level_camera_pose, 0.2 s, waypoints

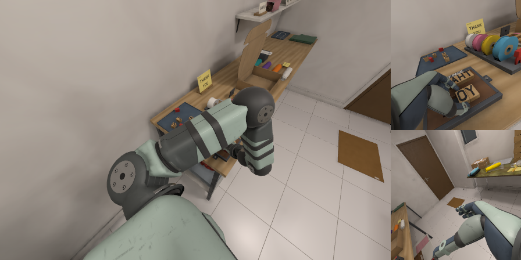R 455 237 17, 9 33 94, 95 24 -18, 81, tips 13 -10 103, 18 89 104, 3 90 105, -11 90 102. L 182 591 370, 33 84 43, 79 1 -62, 20, tips 13 -16 104, 13 -60 105, 5 -38 53, -8 -36 47. Base. Head 49 51. Camera 622, 0 78 62, 100 0 0
R614559254509533594595524482081t500500500i500500500m500500500r500500500 L546648343533584543579501438020t500500500i500500500m500500500r500500500 B500500500 E500500

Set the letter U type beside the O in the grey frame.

L546645343533584543579501438025t500503500i500496500m500500503r500500502
